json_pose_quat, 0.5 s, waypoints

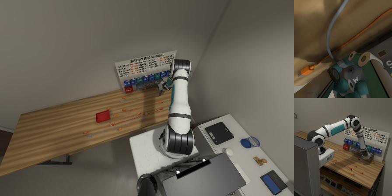R 705 -238 42, 65 0 -76, 76 0 65, 38, tips 0 28 100, 13 -3 146, 16 22 108, -15 20 107, -10 -2 144. Camera 11 162 950, 53 -18 -83, -33 -95 0
{"arm": {"position": [0.705, -0.238, 0.042], "rotation": [0.246, 0.663, 0.663, 0.246], "gripper": 0.038, "thumb": [0.000, 0.028, 0.100], "index": [0.013, -0.003, 0.146], "middle": [0.016, 0.022, 0.108], "ring": [-0.015, 0.020, 0.107], "little": [-0.010, -0.002, 0.144]}}

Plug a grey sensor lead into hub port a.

{"arm": {"position": [0.710, -0.241, 0.050], "rotation": [0.246, 0.651, 0.672, 0.252], "index": [0.003, -0.002, 0.140], "ring": [-0.015, 0.021, 0.107], "little": [0.001, -0.002, 0.138]}}
